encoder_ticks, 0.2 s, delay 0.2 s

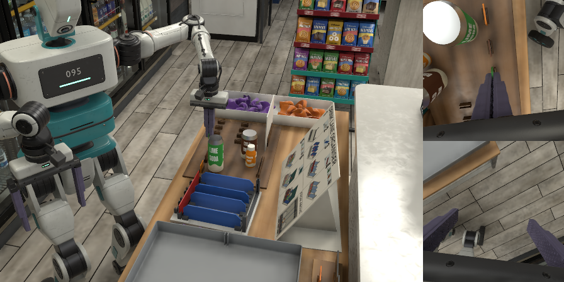R joints 92 41 -74 84 -90 107 -136, 518 -245 238, 0 0 -100, 0 -100 0, 128. L joints 81 100 -91 130 85 -82 -22, 282 417 96, 0 0 -100, -79 -61 0, 2. Torso joints 330. Base. Camera 1419 -470 968, -67 52 -53, 62 78 -1
3094,2512,1204,3008,1022,3267,498,128,2973,3187,1015,3528,3015,1116,1795,2,330,0,0,2048

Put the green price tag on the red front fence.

3094,2512,1204,3008,1022,3266,498,128,2997,2983,1079,3509,3051,1030,1966,0,330,0,0,2048
